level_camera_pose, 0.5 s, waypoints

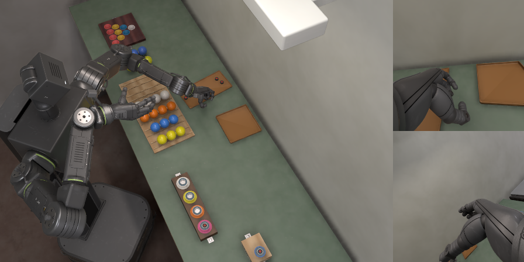R -221 1144 845, 35 28 90, 93 4 -37, 81, tips 13 -10 103, 18 89 104, 3 90 105, -11 90 102, -24 88 86. L 1 1661 1168, 33 89 -31, -62 -5 -78, 18, tips 14 -18 91, 14 -61 92, 5 -37 62, -8 -34 55, -18 -33 50. Base. Camera 1729, -3 85 52, 100 3 0
R445786461535528590593504463081t500500500i500500500m500500500r500500500l500500500 L500915542533589469438495422018t500500500i500500500m500500500r500500500l500500500 B500500500

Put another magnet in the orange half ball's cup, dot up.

L503920583539592499502499400018i499500500l501500500
